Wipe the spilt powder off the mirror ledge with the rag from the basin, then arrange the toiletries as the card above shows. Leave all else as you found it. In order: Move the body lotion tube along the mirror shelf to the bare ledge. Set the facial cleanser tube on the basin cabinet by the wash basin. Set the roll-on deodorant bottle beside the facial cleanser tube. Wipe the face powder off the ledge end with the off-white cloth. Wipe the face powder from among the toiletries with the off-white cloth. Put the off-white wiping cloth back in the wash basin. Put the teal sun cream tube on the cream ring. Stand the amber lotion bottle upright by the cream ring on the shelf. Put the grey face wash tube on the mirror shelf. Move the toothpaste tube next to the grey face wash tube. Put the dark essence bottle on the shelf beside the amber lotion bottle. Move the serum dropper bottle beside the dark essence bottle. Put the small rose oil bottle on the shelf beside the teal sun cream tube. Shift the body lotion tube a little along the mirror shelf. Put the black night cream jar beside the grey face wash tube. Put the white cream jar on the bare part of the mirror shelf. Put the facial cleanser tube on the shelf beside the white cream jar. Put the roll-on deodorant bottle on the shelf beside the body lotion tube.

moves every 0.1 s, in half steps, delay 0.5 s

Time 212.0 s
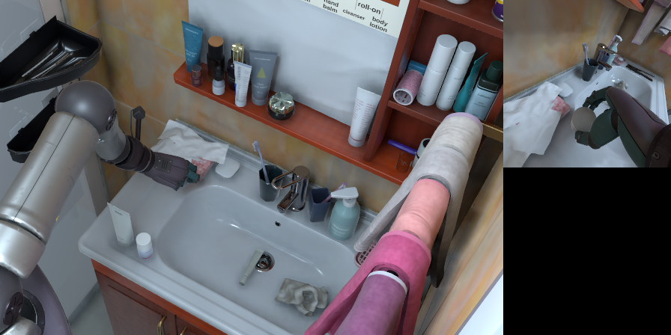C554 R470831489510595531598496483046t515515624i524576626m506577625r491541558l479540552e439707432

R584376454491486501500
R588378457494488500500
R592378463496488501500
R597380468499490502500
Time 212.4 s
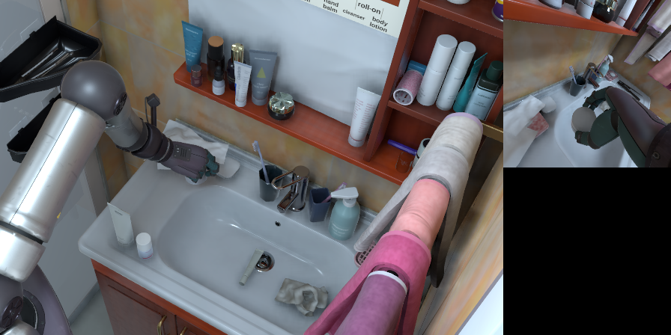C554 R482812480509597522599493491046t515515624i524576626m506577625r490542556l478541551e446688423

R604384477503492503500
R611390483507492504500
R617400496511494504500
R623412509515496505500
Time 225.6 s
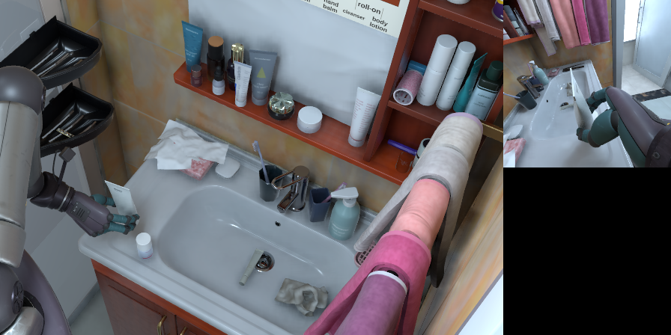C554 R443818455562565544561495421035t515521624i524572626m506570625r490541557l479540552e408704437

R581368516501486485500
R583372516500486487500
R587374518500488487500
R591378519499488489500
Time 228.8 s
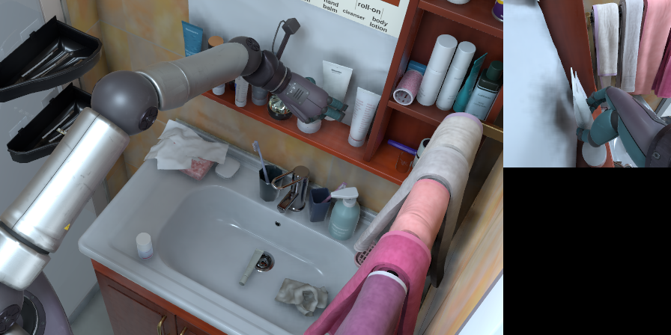C554 R552757484556570544563499422035t515521624i524572626m506570625r490543556l478542551e458687415

R507550504
R506546502
R504538499
R503528499
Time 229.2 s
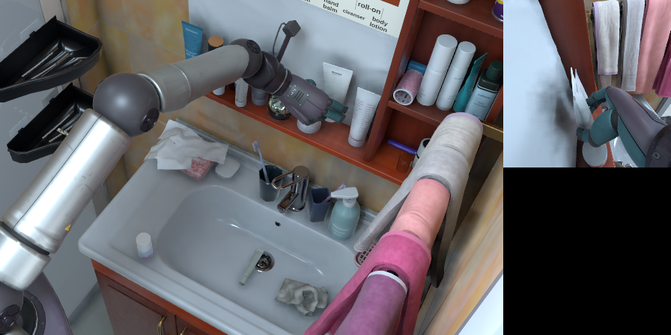C554 R553760484556570544563499422035t515521624i524572626m506570625r490543556l478542551e459690416

R501516498
hold
hold
hold
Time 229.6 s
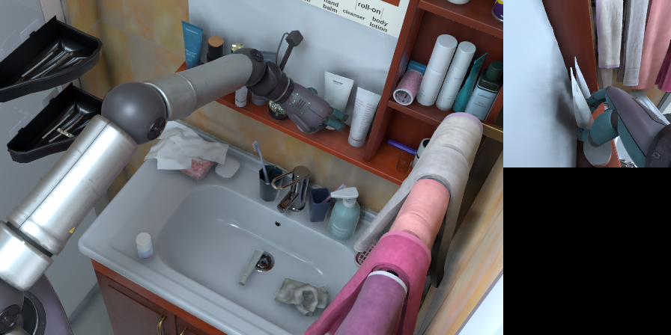C554 R554768485555571544562500421035t515521624i524572626m506570625r490543556l478542551e461696418

Rt501506499i500497499m500497499
Rt499500500i500499500m500499500
Rt500498500i500502500m500502500
Rt500496500i500504500m500504500
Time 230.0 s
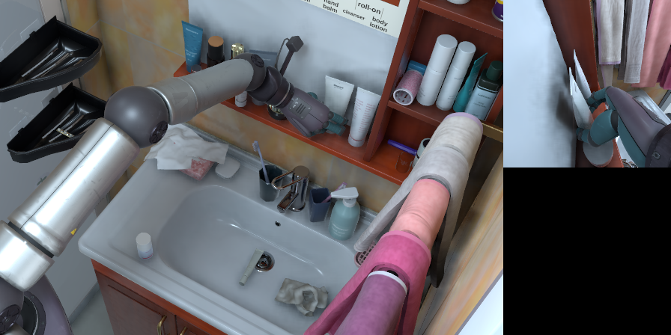C554 R555770486556571544562500421035t516521624i524572626m506570625r490543556l478542551e461698418

Rt500495500i500507500m500507500r500499502l500499501
R499498496i500505500r500497503l501498505
Rt500498500i500502500r500499505l500499504
Rr500499503l501498504
Rr500500502l500499504
Rr500500502l501499504
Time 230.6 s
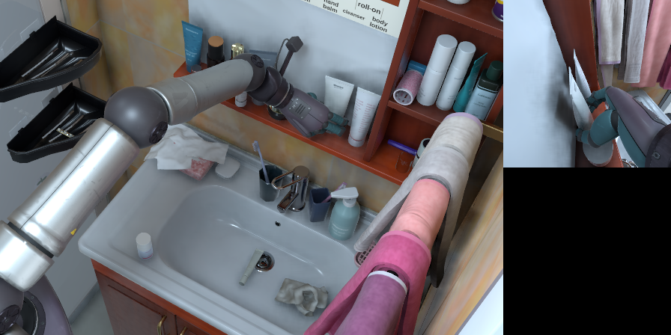C554 R554771486555571544562500421044t516517624i524577626m507575625r490543556l478542551e461698418

Rr500500502
Rr500500502
Rr500500502l500500501
Rr500500502
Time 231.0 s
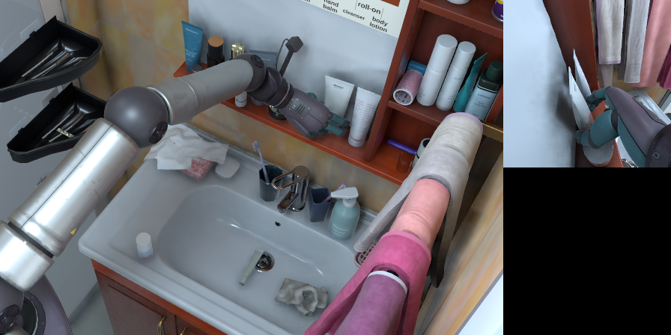C554 R554770486555571544562500421048t515515624i524579626m507578625r490541561l479539556e461698418

Rr500500502
hold
Rr500499501
R497498495
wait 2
R499496496
hold
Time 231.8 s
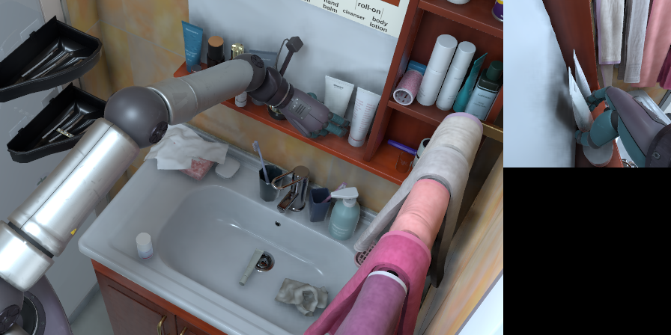C554 R554770486555571544562500421049t515515624i524579626m507578625r490540566l479539560e461698418

hold
R491488489
R480476483
R470464476
R461464471499500502500e476438490
R447476464501502504500e472436489
R429494458504506508500e466436489
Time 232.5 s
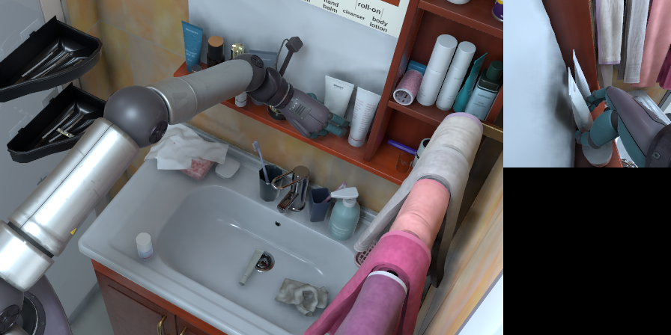C554 R554770485555571544562500421049t515515624i524579626m507578625r490540566l479539560e461697418

R407514451510510509500e459434489
R389528447513514511500
R375540445515514511500
R370548447517514512500
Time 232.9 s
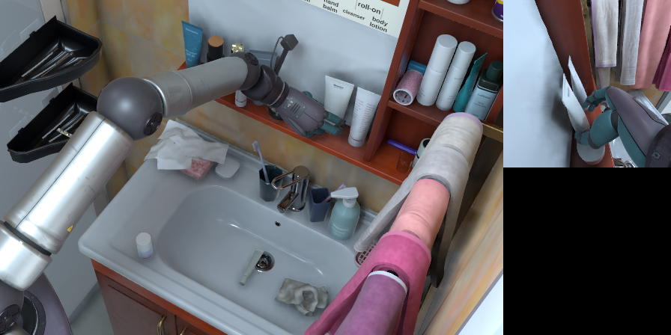C554 R550766482555571544562500422049t515515624i524579626m507578625r490540566l479539560e457687416

R369558449515514511500
R370564454513512511500
R373572457510508509500e455490517
R374576459505504510500e455500523
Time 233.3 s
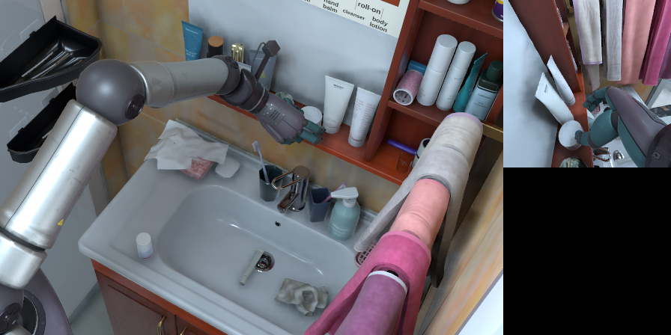C554 R536768475554571545558507419049t516515624i524579626m507578625r490540566l479539560e451677414

R378582462501500511500
R380586463495496509500
R383588464491492510500
R384588462487490508500
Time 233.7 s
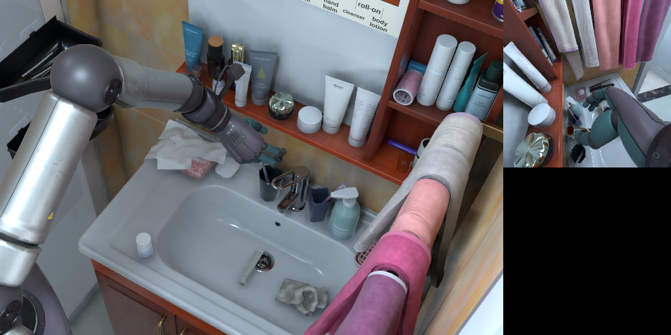C554 R516777468553570547551517416049t516515624i524579626m507578625r490540566l479539560e444672415

R386588461485486508500
R386588461483484507500
R388588457480482508500e455550542
R386588457479482508500
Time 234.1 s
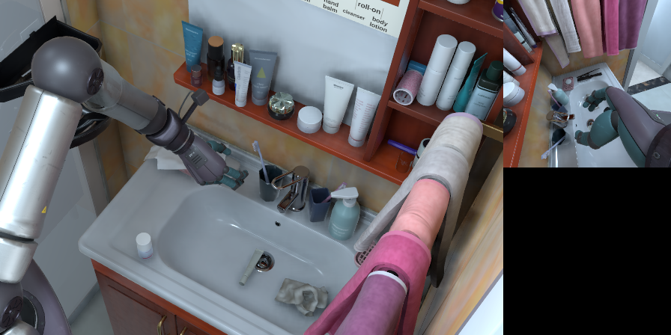C554 R496790462550573547551520416049t516515624i524579626m507578625r490540566l479539560e437674419

R386586455477482507500
R387586453475480507500
R390584452475480507500
R394580451477480507500
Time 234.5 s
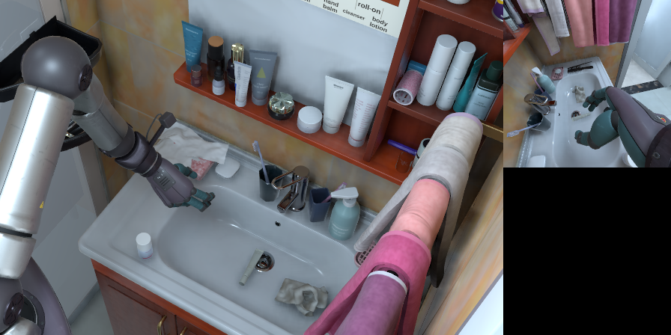C554 R478804457543578544556515418049t516515624i524579626m507578625r490540566l479539560e431681425

R409568456479484506500
R428552462484488505500
R454534474489492503500
hold
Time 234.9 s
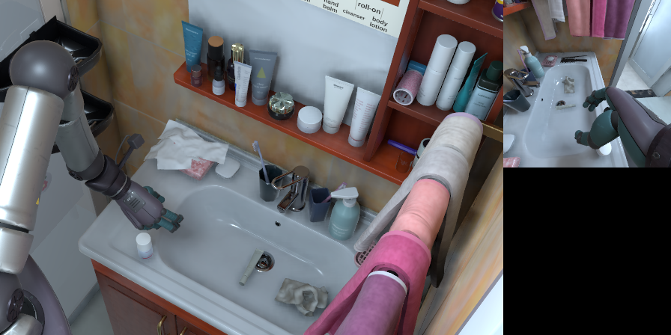C554 R461818450536585538564507423049t515515624i524579626m507578625r490540566l479539560e423690431

R491506495497498501500
R497500497
hold
hold
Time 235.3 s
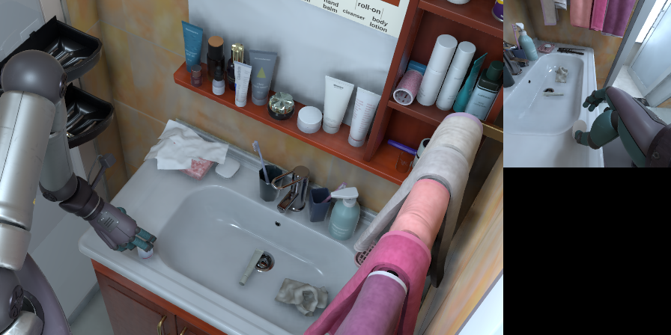C554 R446829443531590531570501428049t515515624i524579626m507578625r490540566l479539560e418698435

hold
R505518504
R513538511e497540510
R518552514
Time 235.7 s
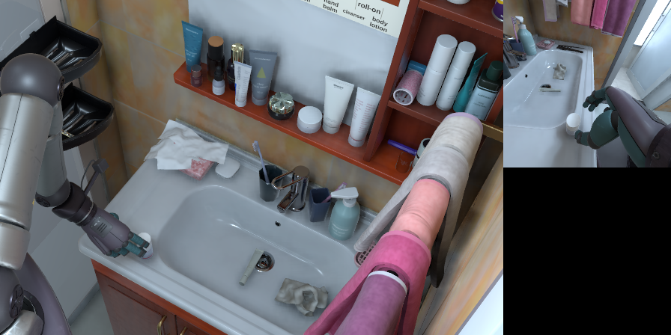C554 R445831442530591530571500429049t515515624i524579626m507578625r490540566l479539560e418699435

R518554516
R517548514
R513542511
R510530508
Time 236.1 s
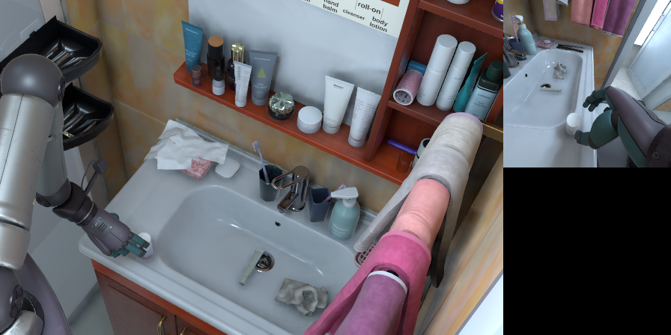C554 R445833443530591530571500429049t515515624i524579626m507578625r490540566l479539560e418701436

hold
hold
hold
hold
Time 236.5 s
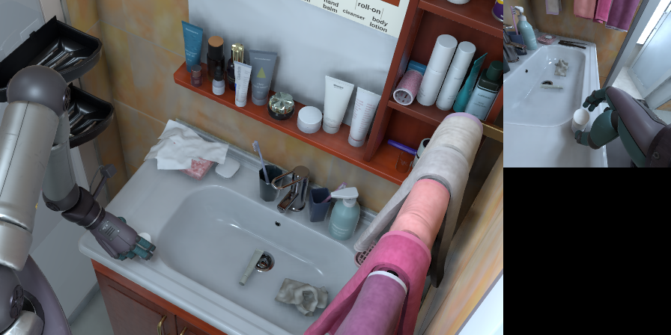C554 R448841445530591530571500429049t515515624i524579626m507578625r490540566l479539560e418709437

hold
hold
hold
hold
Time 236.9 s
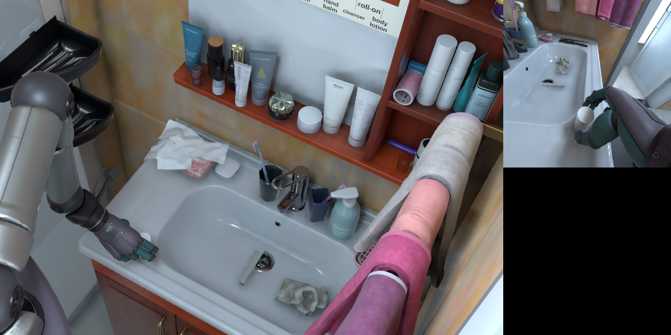C554 R449843446530591530571500429049t515515624i524579626m507578625r490540566l479539560e419711437

hold
Rt499505500i500494500m500495500
hold
Rt500505500i500494500m500495500
Rt500504500i500494500m500495500
Rt500504500i500494500m500495500
Rt500504500i500494500m500495500
Rt500504500i500493500m500495500
Rt500501500i499498499m499500500
Rt501507499i499496499m500498499l500500499
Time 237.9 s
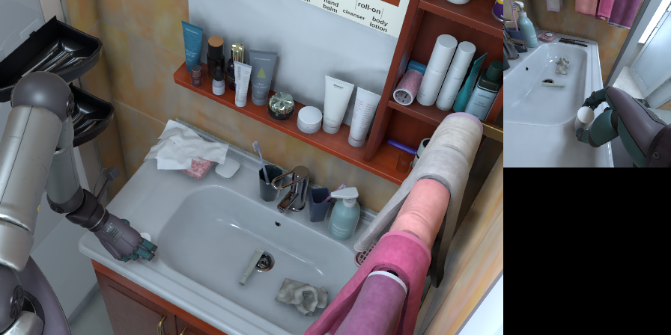C554 R449843446530591530571500429036t515521624i524571626m507572625r490540566l479539560e419711437

Rt501514497i499494498m500495498r500500497l501500497
Rt501516496i499492498m500494498
Rr500500497l501501497
R503492499t501515497i498490498m500493498r500500497l501500497
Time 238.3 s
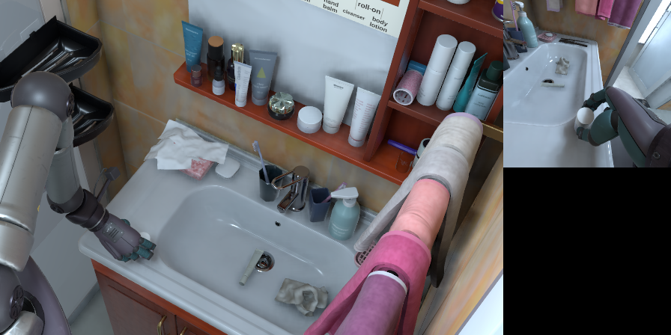C554 R449843446530591530571500429030t515522625i524566626m506568625r490540566l479539560e419711437

R506480500499500502500r500500497l500500498
R523462507498500508500t502516496i499490497m500492497r500500497l500500498
R546446513497500516500
R574430520494502525500t502517496m499493498r500501497l500501498
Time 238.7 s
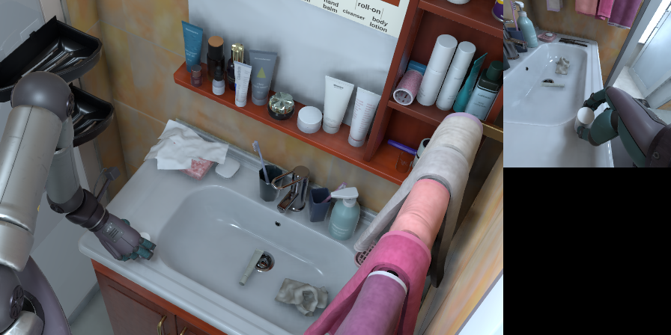C554 R449843446530591530571500429028t515524624i524567626m506568625r490540563l479539556e419711437

R595416525492502531500t503518495i498490497l500501498
R610406525491502533500
R614398524491500533500m500492497r499501499l500501499
R615394521492500531500
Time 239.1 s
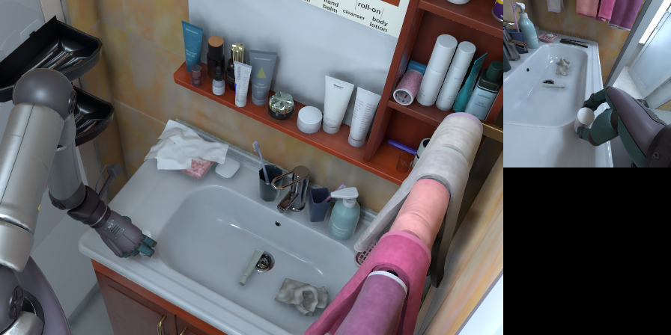C554 R451839447527592529571502429028t514524624i524566626m507567625r491540559l479539554e423706436

R616392519493500527500
R615392516494500523500r500502499l500501499e582446417
R613392516494500519500
R611392513494500517500
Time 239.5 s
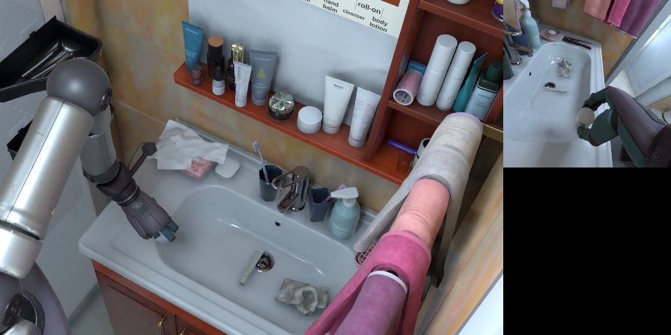C554 R466826451511596524569510428027t515524624i524566626m506567625r490541557l479541552e443692426

R610392512496500513500
R610392511499500510500
R612394511
R612396511
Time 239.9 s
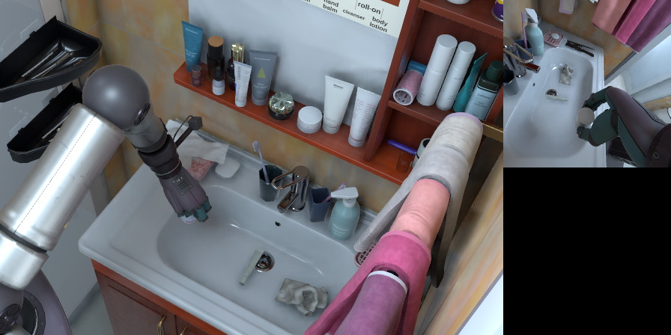C554 R484810455498598520567516427027t515524624i524566626m506567625r490543556l478542551e458682413

R614398512501498498500
R614400512502498492500
R616404512504500487500e509502492
R619410516506500481500
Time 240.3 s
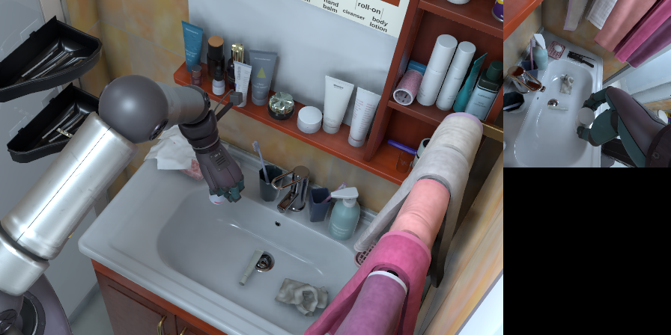C554 R501793457492598518565519427027t515524624i524566626m506567625r490543556l478542551e465678403

R622418521508500475500
R624428526508498469500
R625442530510498463500
R613456533510498461500
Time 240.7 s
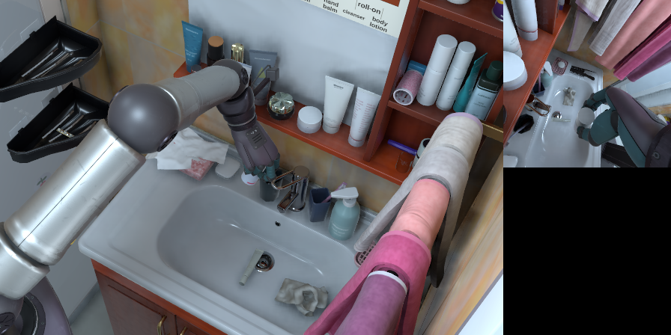C554 R519778460494598519566518428027t515524624i524566626m506567625r490543556l478542551e468677399

R595472531511498466500t501518496
R566484524509498473500
R538494512
hold
